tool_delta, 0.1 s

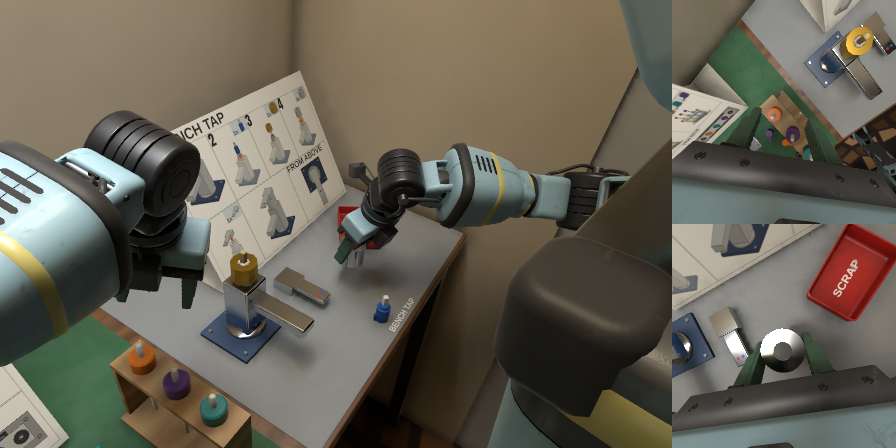R 80 583 658, -26 94 24, 71 1 71, 48. L -175 423 380, -15 97 18, 99 14 6, 62. Base. Camera 654, 5 62 78, 100 -9 0

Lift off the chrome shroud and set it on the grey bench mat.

R485524525499501502490 L539526512495494500500 B500500500
